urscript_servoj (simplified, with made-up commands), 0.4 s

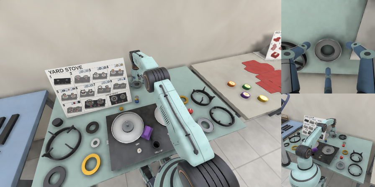R joints 9 62 35 1 73 -61, 664 -110 47, 0 -1 -100, 61 79 -1, 104, tips 0 -60 147, 52 30 147, -52 30 147. Torso joints 220. Base. Head -28 49. Camera 44 174 684, 58 -30 -76, -46 -89 0
servoj([0.1569, 1.0836, 0.6122, 0.0206, 1.2767, -1.0692])
rq_move(68)
set_thumb([0.000, -0.060, 0.147])
set_index([0.052, 0.030, 0.147])
set_middle([-0.052, 0.030, 0.147])
set_torso([0.220])
set_base([0.000, 0.000, 0.0000])
set_head([-0.4832, 0.8630])

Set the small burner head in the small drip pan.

servoj([0.1591, 1.0874, 0.6123, 0.0252, 1.2706, -1.0729])
set_thumb([0.000, -0.061, 0.147])
set_index([0.053, 0.030, 0.147])
set_middle([-0.052, 0.029, 0.147])
